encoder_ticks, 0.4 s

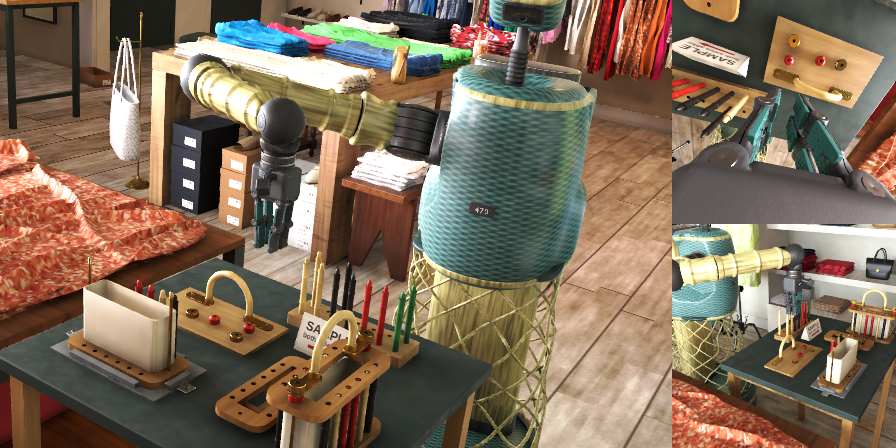R joints 112 61 78 112 102 92 62, 675 -315 187, 1 0 -100, -20 -98 0, 20. Torso joints 540. Base. Camera 2037 277 801, -88 -30 -36, -36 93 10
3323,2740,2933,3318,3208,3100,2750,20,540,0,0,2048

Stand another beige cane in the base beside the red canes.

3329,2746,2943,3445,3228,3085,2871,20,540,0,0,2048
